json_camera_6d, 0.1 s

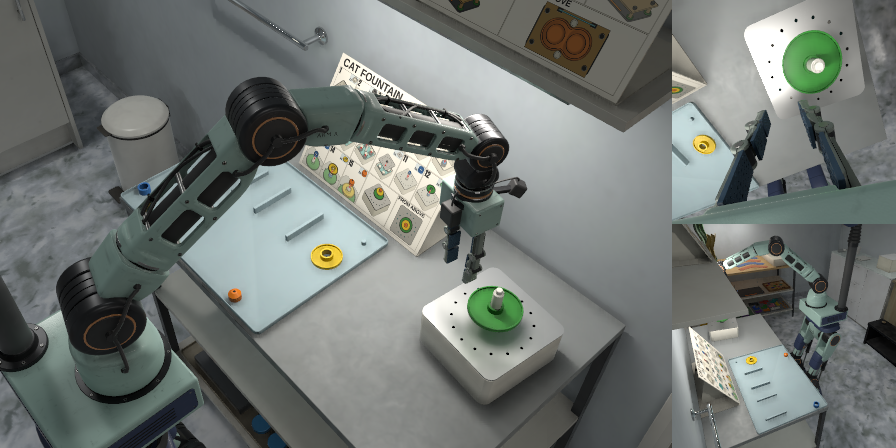R 226 69 1295, 2 69 72, 49 62 -61, 44. Base. Camera 1205, -1 -69 -72
{"arm": {"position": [0.226, 0.069, 1.295], "rotation": [0.870, -0.365, 0.331, 0.492, 0.623, -0.608], "gripper": 0.044}, "base": [0.000, 0.000, 0.000]}

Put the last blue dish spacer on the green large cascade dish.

{"arm": {"position": [0.178, 0.060, 1.317], "rotation": [0.902, -0.315, 0.295, 0.431, 0.647, -0.629], "gripper": 0.044}, "base": [0.000, 0.000, 0.000]}
